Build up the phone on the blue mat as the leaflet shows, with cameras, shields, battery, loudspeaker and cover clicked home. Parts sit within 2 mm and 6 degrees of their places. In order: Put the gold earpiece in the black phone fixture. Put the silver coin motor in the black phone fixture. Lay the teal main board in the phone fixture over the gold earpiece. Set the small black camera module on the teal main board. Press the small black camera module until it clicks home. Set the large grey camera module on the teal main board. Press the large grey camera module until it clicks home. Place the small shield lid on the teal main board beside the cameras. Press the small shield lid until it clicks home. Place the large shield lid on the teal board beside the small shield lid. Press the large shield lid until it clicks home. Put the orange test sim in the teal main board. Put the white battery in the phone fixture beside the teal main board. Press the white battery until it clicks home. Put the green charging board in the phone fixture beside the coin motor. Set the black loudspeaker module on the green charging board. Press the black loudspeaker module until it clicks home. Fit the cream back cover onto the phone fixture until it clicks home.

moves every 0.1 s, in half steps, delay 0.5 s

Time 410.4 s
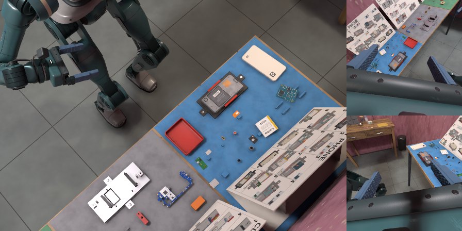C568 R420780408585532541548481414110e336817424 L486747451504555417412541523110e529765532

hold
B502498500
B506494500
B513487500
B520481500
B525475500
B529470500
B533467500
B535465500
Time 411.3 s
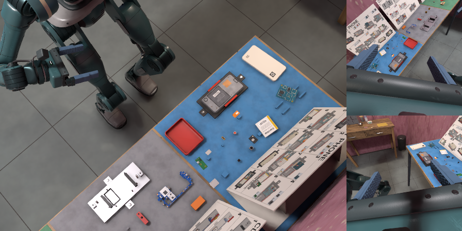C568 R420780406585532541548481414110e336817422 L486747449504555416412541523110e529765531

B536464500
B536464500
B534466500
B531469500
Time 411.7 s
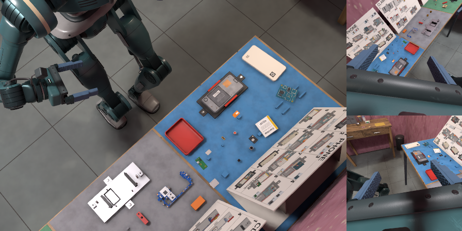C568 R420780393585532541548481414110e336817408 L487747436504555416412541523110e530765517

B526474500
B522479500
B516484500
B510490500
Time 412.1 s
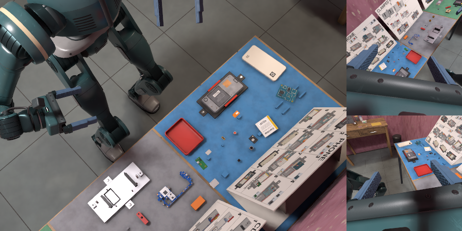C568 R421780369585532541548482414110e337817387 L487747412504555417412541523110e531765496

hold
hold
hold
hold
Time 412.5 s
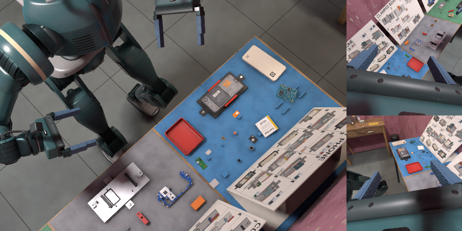C568 R422780354585532541548482414110e338817370 L488747396504555417412541523110e531765479

hold
R500502500 L500502500
R500512500e500512500 L500512500e500512500
R500528500e501528498 L500528500e500528500
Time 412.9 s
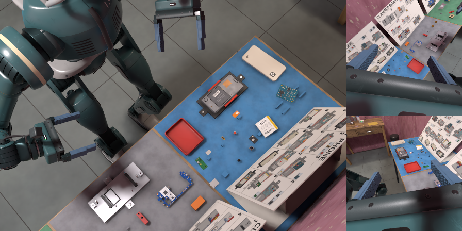C568 R422780352585532541548481414110e338817367 L488747394504555417412541523110e531765476

R500544500e499542502 L500544500e499544502
R500552500e499548508 L500552500e499550504
R500552500e501548509 L500552500e499550504
R500546500e501544503 L500546500e499544502
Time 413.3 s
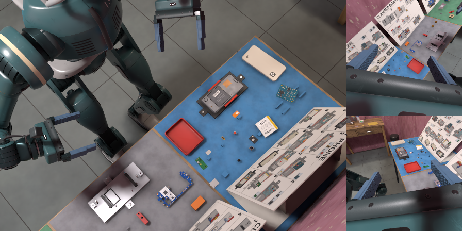C568 R422780352585532541548481414110e338817367 L488747394504555417412541523110e531765476

R500542500e499542497 L500542500e500542500
R500538500e498540493 L500538500e501540496
R500526500e500534487 L500526500e501530492
Re501518490
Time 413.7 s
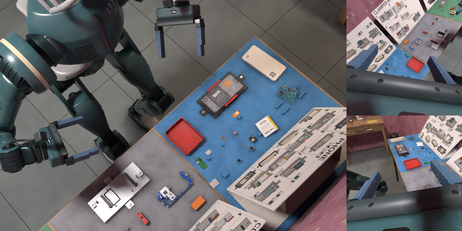C568 R422789352585532541548481414110e338824368 L488755394504555417412541523110e531773476

R500502500 L500502500
hold
hold
hold
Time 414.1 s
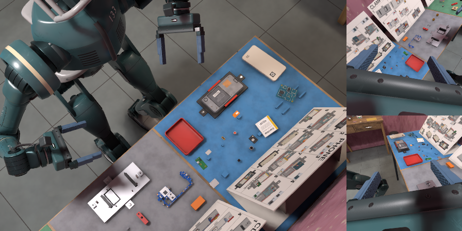C568 R422799352585532541548482414110e338834368 L488765394504555417412541523110e531782477

hold
L509506499503494505500
L525518494508482513500
L547534492515464524500e503494509
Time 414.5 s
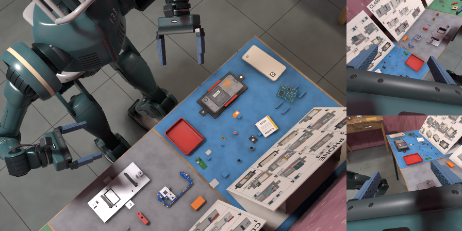C568 R422799352585532541548481414110e338836367 L488766394504555416412541523110e531784476

R500500500 L566550492518448533500e503490518
L581562497519436538500e501486523
L589572504519426538500e500490519
L592572514518422535500e500488519
L587568522515424530500e498492512
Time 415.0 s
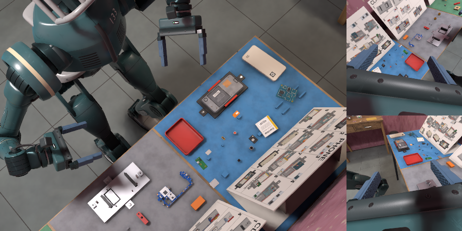C568 R422799352585532541548481414110e338836367 L490768394506557418409537519110e531784476

L576560525512432521500e500494513
L558546523508446513500e501496511
L536528518506466508500e501494511
hold
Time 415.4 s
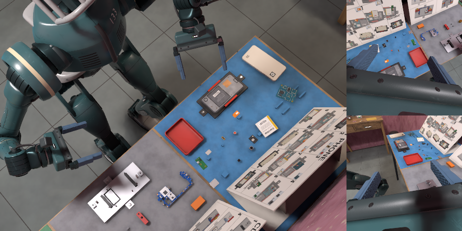C568 R422799352585532541548481414110e338836367 L506780393523572434403512479110e531782480

L503502503500496500500
hold
hold
L497514489500500500460
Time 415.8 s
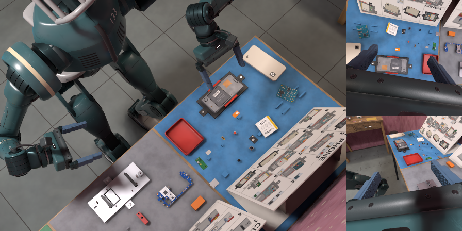C568 R422799352585532541548481414110e338836367 L522793398537582456423500436110e531780483

L497530476500500500460
L497552459500500500460
L496570448502500501460
L496580442502500501460
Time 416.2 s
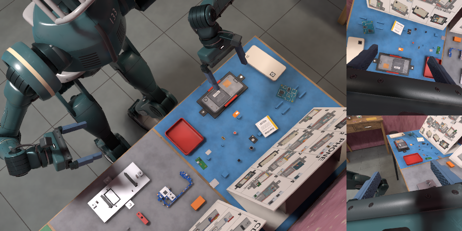C568 R422799352585532541548481414110e338836367 L524794399539583459428500431110e531780484

L495582439500500500460
L495582439500500500460
L495584439500500500460
L495584439500500500467
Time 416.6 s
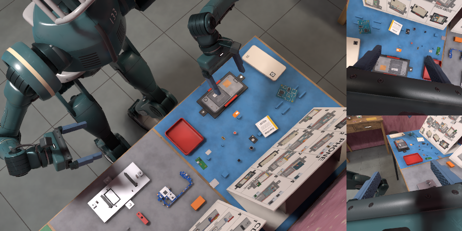C568 R422799352585532541548481414110e338836367 L524800394539583460428500431091e531783480

L496582442
L497572451
L497560463500500500500
L498544480
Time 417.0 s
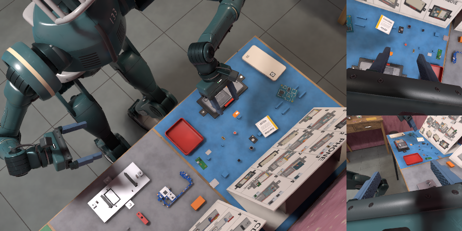C568 R422799352585532541548481414110e338836367 L523817382539584461428500430055e530791470

L501528492
L500514500
L500504500
hold
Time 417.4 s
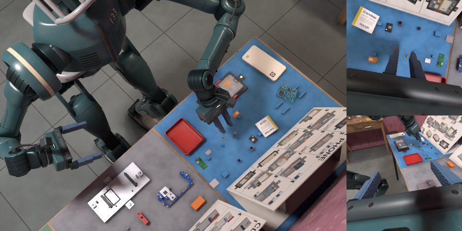C568 R422799352585532541548481414110e338836367 L522833371538584461428501430024e526799461

L500500500
L500502500500500500490
L500504500
L499508497
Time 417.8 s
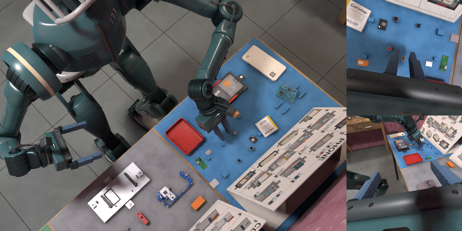C568 R422799352585532541548481414110e338836367 L522841368539584461428501430022e524802460

L499510497500502500500
L498512499
L499512502
L500512500
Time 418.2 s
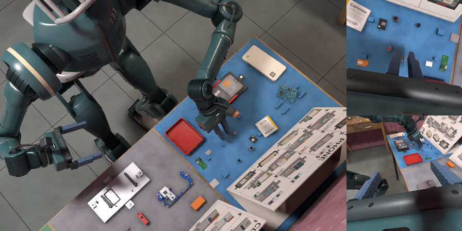C568 R422799352585532541548481414110e338836367 L522841367539584461428501430017e524802460

L502510501
L500508500
L500506500
L500506500502502501500
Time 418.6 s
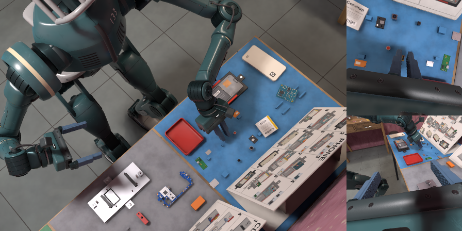C568 R422799352585532541548481414110e338836367 L521844367538584461428501431012e524803460

L500506500
L500504500500500500500
hold
hold
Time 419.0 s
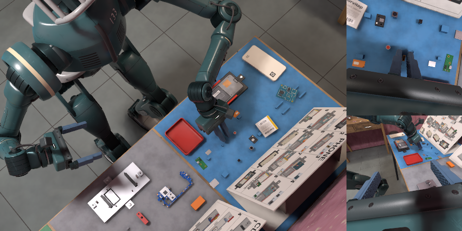C568 R422799352585532541548481414110e338836367 L522846367538584461428501431012e524804460

hold
L500500500500500500495
hold
hold
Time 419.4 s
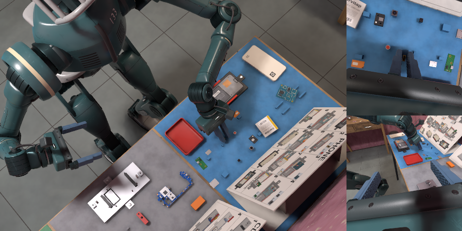C568 R422799352585532541548481414110e338836367 L522847367538584461427501431012e524804460

hold
hold
hold
L498484499
L499466502
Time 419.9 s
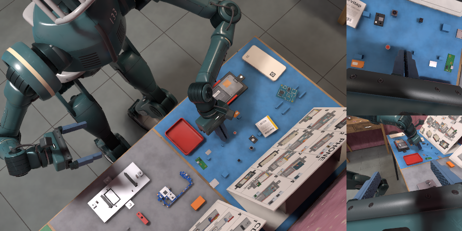C568 R422799352585532541548481414110e338836367 L522847367538584461427501431005e524804460

L505454523
L515456551
L519472576e520476574
L522488587
L524498592
L524500592
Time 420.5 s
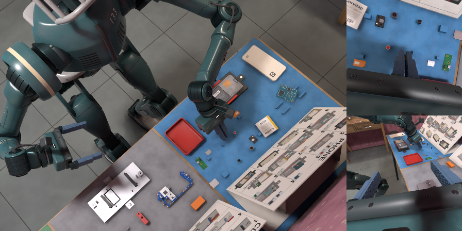C568 R422799352585532541548481414110e338836367 L521843367538584461427501431005e524803460

L522502594
L522500592
L522500592
L523502590
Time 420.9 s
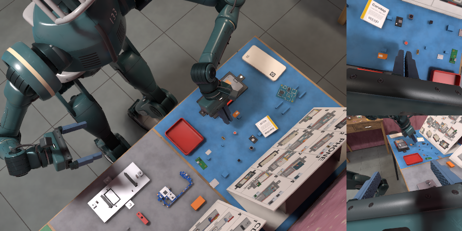C568 R422799352585532541548481414110e338836367 L525837381538584461427501431005e528799474

L519504576
L515506557
L508512532
L504516514
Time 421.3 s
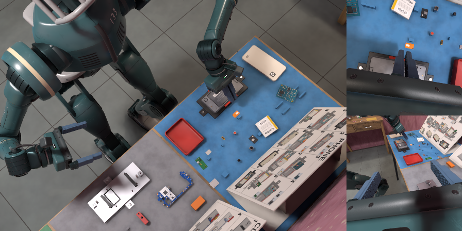C568 R422799352585532541548481414110e338836367 L530837401538584461427501431005e527794496

L501512504
hold
L500502500
hold
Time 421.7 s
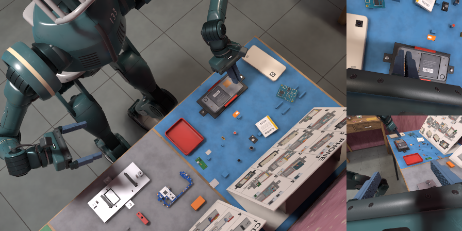C568 R422799352585532541548481414110e338836367 L534838417538584461427501431005e521787513

hold
L500502500
L502504501499500502500
L502506501
